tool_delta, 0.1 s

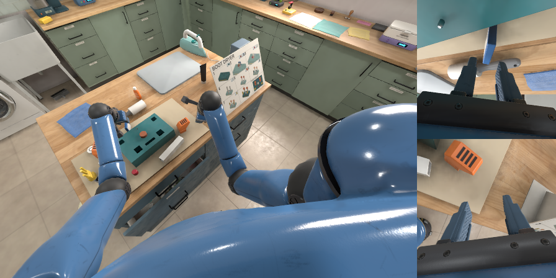R -44 604 513, -23 87 44, 15 -42 90, 52. L -452 661 521, -14 86 49, -96 0 -27, 33. Base. Camera 1640, 0 85 53, 100 0 0

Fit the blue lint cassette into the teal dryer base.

R501500500 L505501518501500500500 B500500500
